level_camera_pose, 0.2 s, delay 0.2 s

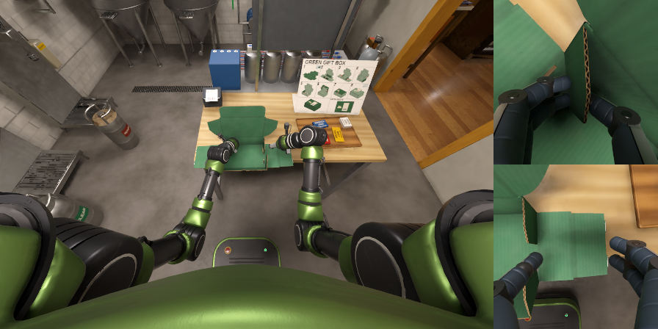R 175 657 479, 6 87 49, 99 -10 6, 78, tips 0 -48 146, 12 47 147, -12 47 147. L -93 755 543, -12 84 53, 75 -27 60, 0, tips 0 3 144, 12 -13 144, -12 -11 144. Base. Camera 782, 0 87 50, 100 0 0
R544664370506587549599490506078t500500500i500500500m500500500 L477689386488584553575473560000t500500500i500500500m500500500 B500500500

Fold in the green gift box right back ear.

R545664369506588548599491505080t500499500i500501500m500501500 L477691385487581557576471559000t500480488i500511496m500513496
